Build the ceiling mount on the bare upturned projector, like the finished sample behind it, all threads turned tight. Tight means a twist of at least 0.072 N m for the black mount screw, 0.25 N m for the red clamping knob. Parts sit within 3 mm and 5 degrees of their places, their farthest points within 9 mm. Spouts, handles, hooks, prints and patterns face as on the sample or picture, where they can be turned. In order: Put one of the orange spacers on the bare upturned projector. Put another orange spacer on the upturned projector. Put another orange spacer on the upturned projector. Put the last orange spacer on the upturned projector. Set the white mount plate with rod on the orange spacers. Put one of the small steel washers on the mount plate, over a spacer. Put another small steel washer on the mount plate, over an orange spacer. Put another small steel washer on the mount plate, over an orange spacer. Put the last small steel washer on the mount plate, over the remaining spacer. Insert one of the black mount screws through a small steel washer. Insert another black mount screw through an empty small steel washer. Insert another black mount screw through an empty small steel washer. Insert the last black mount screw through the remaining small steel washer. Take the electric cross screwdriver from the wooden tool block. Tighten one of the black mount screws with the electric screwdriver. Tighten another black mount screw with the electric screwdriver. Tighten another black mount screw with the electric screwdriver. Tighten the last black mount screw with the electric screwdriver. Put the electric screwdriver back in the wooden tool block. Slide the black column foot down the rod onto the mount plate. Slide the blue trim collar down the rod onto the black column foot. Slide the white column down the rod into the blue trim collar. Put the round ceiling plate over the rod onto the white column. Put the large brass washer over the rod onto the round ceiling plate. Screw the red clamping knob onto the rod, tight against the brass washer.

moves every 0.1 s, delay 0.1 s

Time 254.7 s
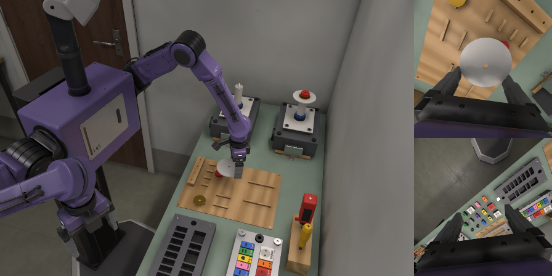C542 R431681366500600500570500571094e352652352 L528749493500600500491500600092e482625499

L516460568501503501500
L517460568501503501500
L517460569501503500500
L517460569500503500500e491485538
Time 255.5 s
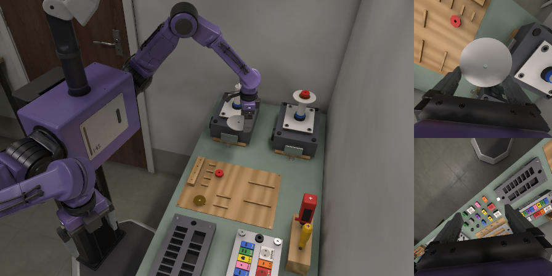C542 R431681366500600500570500571094e352652352 L538725534500600499498501600092e478613525

L514462570
L512463571501503500500
L509465573
L505469574501502500500
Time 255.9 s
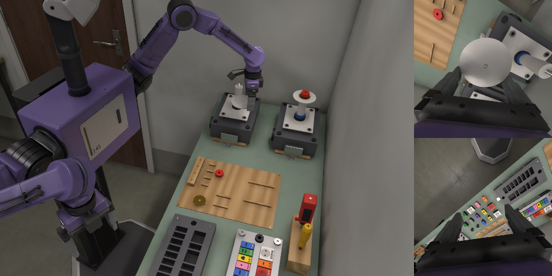C542 R431681366500600500570500571094e352652352 L543713555500600500501500600092e476612537

L497478575501502500500
L490489573501502500500e496507531
L486502559500502500500e501508521
L487512543
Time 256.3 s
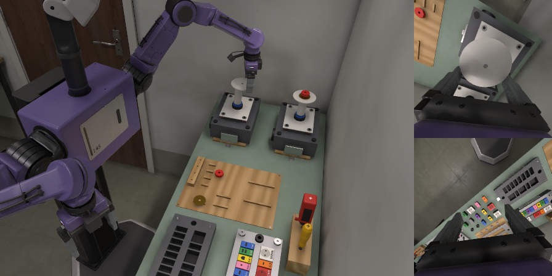C542 R431681366500600500570500571094e352652352 L543707578500600500503500600092e474613548

L492513524
hold
hold
hold
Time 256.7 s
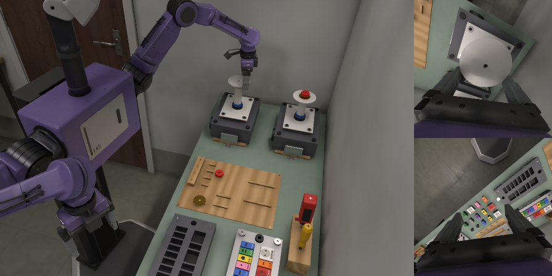C542 R431681366500600500570500571094e352652352 L540711586500600500504500600092e475615552

hold
L499499500
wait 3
L501502500
L502505500
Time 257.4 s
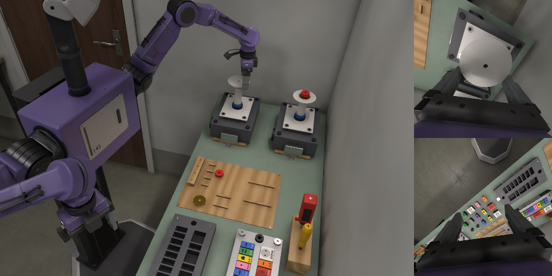C542 R431681366500600500570500571094e352652352 L540711586500600500504500600092e475615552

L502509500
L501512500
L500511500
L500510500
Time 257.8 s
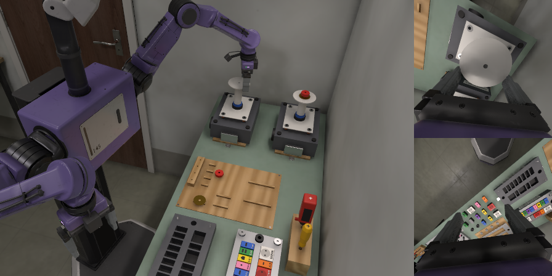C542 R431681366500600500570500571094e352652352 L541714586500600500504500600092e476617552

L499508500
L499506500
L499504500
hold
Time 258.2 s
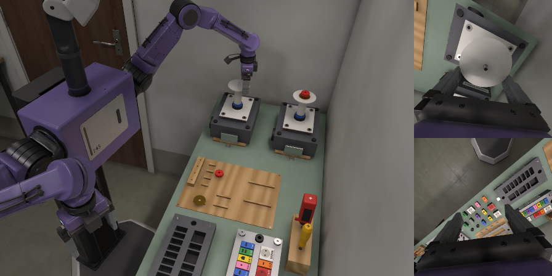C542 R431681366500600500570500571094e352652352 L541717586500600500504500600092e477618553

hold
hold
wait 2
L500500500500500500510
hold
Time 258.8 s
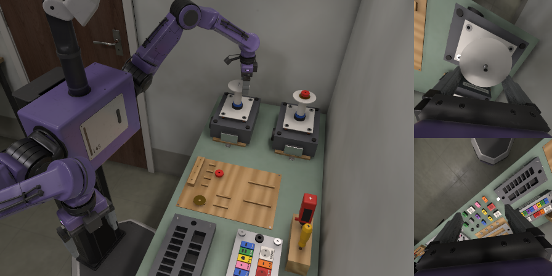C542 R431681366500600500570500571094e352652352 L541717586500600500504500600092e477618553

L503496499
L508489497
L508482486500501500500
L501478467500502500500
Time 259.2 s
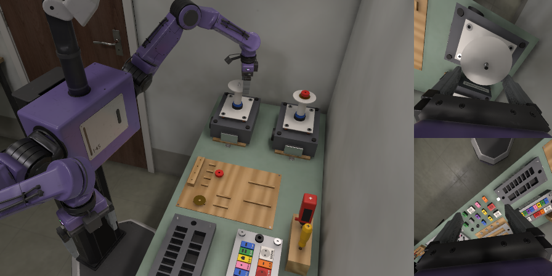C542 R431681366500600500570500571094e352652352 L542715586500600500504500600094e478618552

L492479448
L485483433500503500500
L481489427500503500500
L480494425500503501500
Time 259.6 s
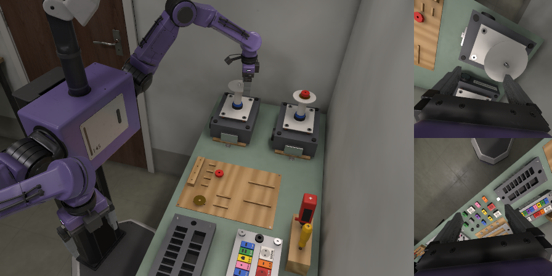C542 R431681366500600500570500571094e352652352 L540709571501600500506500600094e474612545

L483498437500503501500e482483473
L488500458e485490497
Le487496520
Le489501536
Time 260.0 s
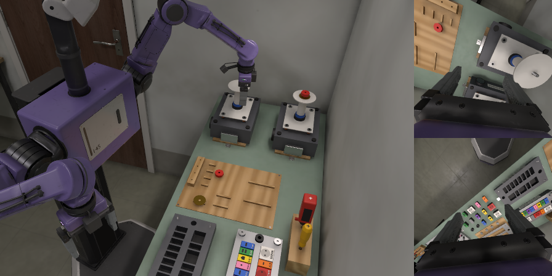C542 R431681365500600500570500571094e352652352 L535709553500600501509499600094e468606536

L499500498499500500470e490504542
L496501484499501500500e491502529
L490503462500502500500e492497507
L483507442500503500500
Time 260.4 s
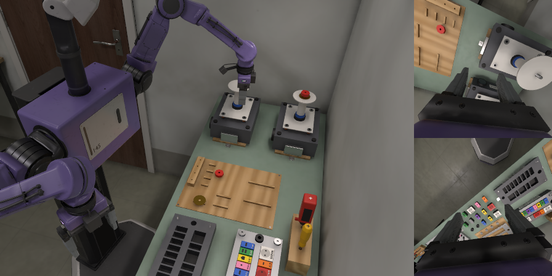C542 R431681366500600500570500571094e352652352 L534709551500600500510500600064e465607546

L478510431500503500500
L474516428500504500500
L473521430500504500500
L472526432500504500500
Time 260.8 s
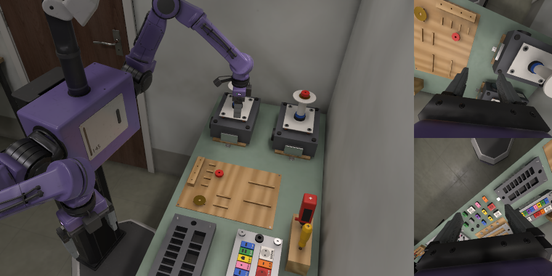C542 R431681365500600500570500571094e352652352 L528712530500600501513499599064e463604541

L471531435499504500500
L469535436499504501500
L468538438499504501500
L467541440499504500500
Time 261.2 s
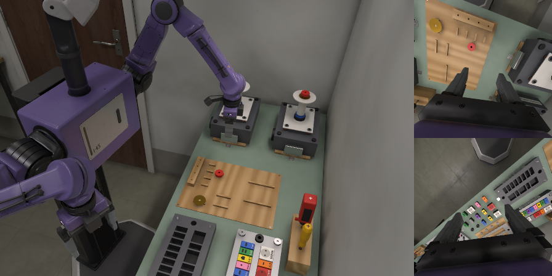C542 R431681366500600500570500571094e352652352 L519721511500600501517499598064e465604529

L467544443499504500500
L467546445499504500500
L467547446499504500500
L467548446499504500500
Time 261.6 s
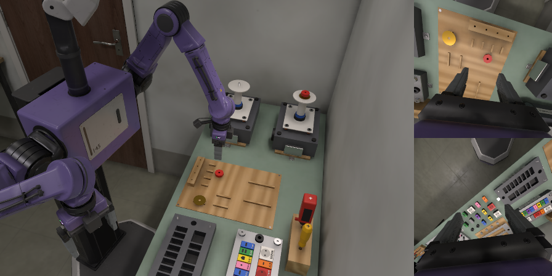C542 R431681366500600500570500571094e352652352 L509734493500600501521499598064e469608516

L467549446
L467548446499503500500
L467548447499503500500
L470542453499503500500
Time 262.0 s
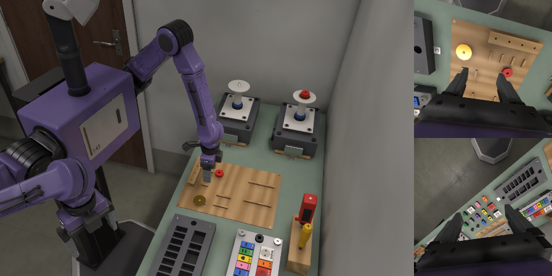C542 R431681366500600500570500571094e352652352 L499749477500600501525499597064e472616499

L475535461
L483524473
L490514485
L496506493
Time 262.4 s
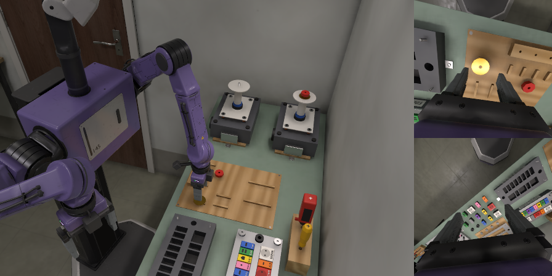C542 R431681366500600500570500571094e352652352 L492759466500600500527500596064e472625486

hold
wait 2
L500500500
hold
hold
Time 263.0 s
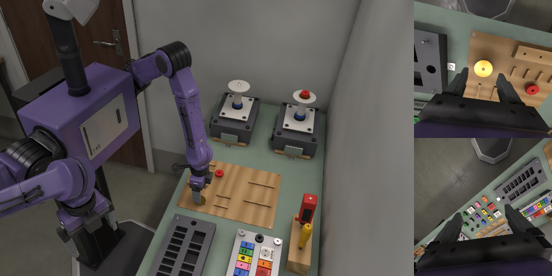C542 R431681366500600500570500571094e352652352 L491760465500600500527500596064e472626485

L500508501
L500516501
L500522501
L500523500
L500520500
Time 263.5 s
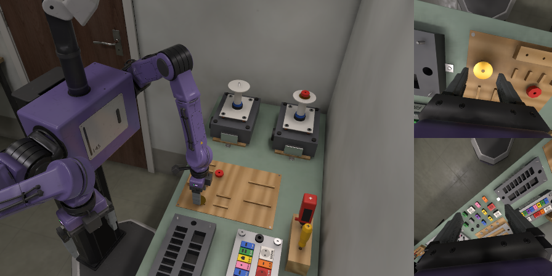C542 R431681366500600500570500571094e352652352 L491764465500600500527500596064e473629483

L500516500
hold
L500505500
hold
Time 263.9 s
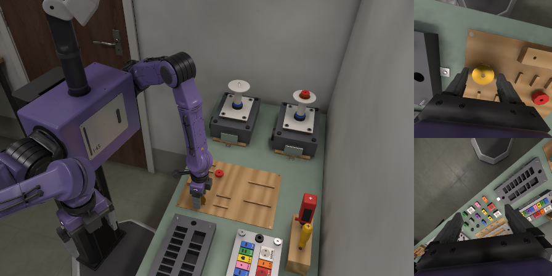C542 R431681366500600500570500571094e352652352 L491769465500600500527500596064e475633481

hold
hold
L500500500500500500460
L500500500500500500460
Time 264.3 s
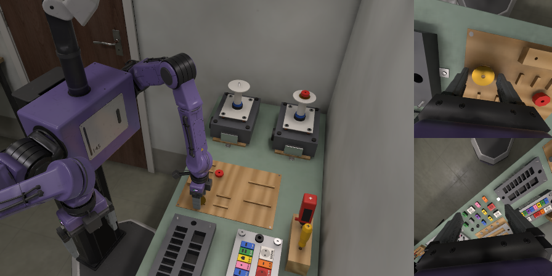C542 R431681366500600500570500571094e352652352 L491770465500600500527500596064e475634481

L500500500500500500460
L500500500500500500490
L500500500500500500490
L500500500500500500490
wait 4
L501488503
L503476508
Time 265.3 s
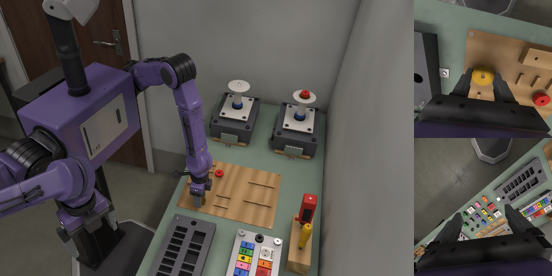C542 R431681366500600500570500571094e352652352 L491770465500600500527500596048e475634481

L507464522
L512458537
L516457550
L519459558
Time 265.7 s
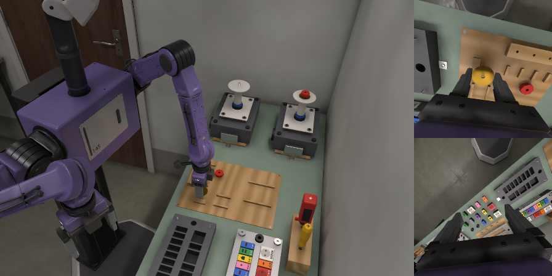C542 R431681365500600500570500571094e352652352 L494759471501600500527500596048e474626487

L519462561
L520464563501501501500
L520466564
L521466565
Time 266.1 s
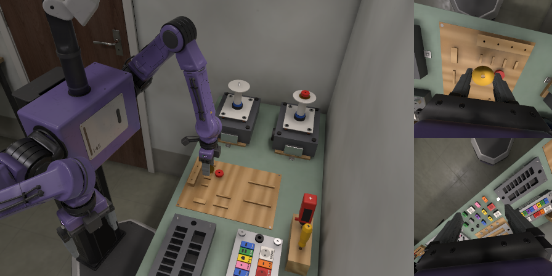C542 R431681366500600500570500571094e352652352 L500748490500600499527501596048e475615504

L520467566
L521467566
L521468567e482486556
L522467566
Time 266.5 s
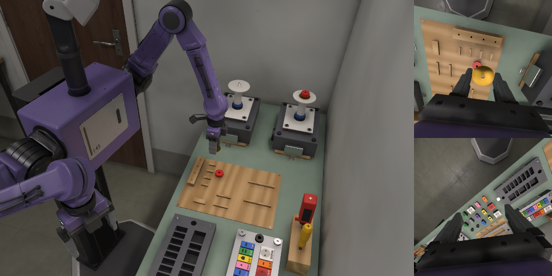C542 R431681366500600500570500571094e352652352 L507737509500600499528501596048e472608522

L522467567
L522467567
L521467567e479495535
L522467567e482496524
